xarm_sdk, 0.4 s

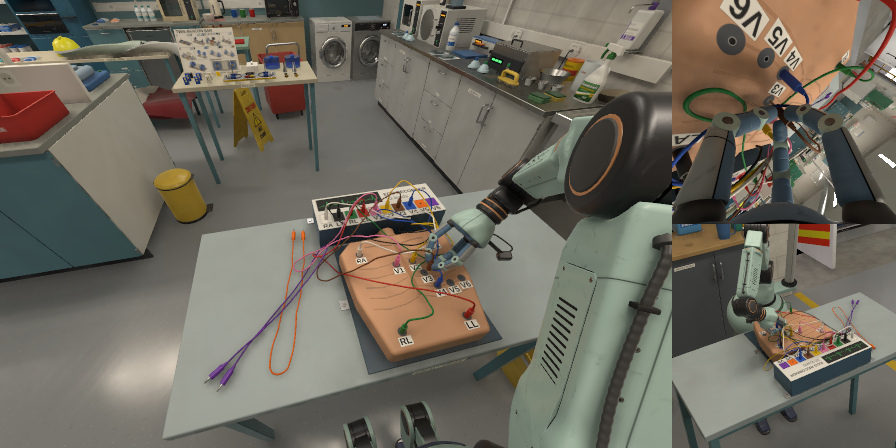R 343 -111 103, -16 71 -69, -19 66 73, 10, tips 0 -18 146, 11 2 146, -10 0 145. Base. Head -13 46. Camera 56 192 587, 68 -16 -72, -22 -97 0
arm.set_servo_cartesian([343.3, -110.6, 103.0, 133.3, 1.7, -165.5])
arm.set_gripper_position(60)
arm.move_thumb(0.0, -17.5, 146.5)
arm.move_index(11.1, 2.4, 146.1)
arm.move_middle(-10.1, 0.1, 145.0)
base.move(0.0, 0.0, 0.0)
head.move(-12.9, 45.8)

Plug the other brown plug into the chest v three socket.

arm.set_servo_cartesian([345.5, -105.6, 98.4, 133.3, 1.8, -165.5])
arm.set_gripper_position(0)
arm.move_thumb(0.0, -17.7, 146.6)
arm.move_index(-4.9, -0.4, 138.2)
arm.move_middle(5.6, -0.4, 137.6)
base.move(-0.1, 0.0, 0.0)
head.move(-12.8, 45.8)
